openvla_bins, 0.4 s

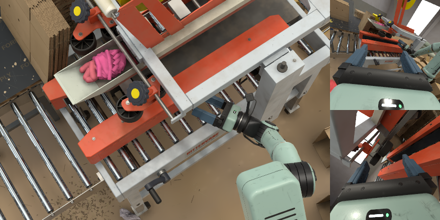R 114 -18 1655, -91 -41 12, 32 -46 83, 94. L -37 455 1362, -14 -90 40, 95 -23 -19, 94. Camera 2480, -3 -34 -94

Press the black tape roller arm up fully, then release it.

131 133 125 128 129 126 255 128 128 128 128 128 128 255
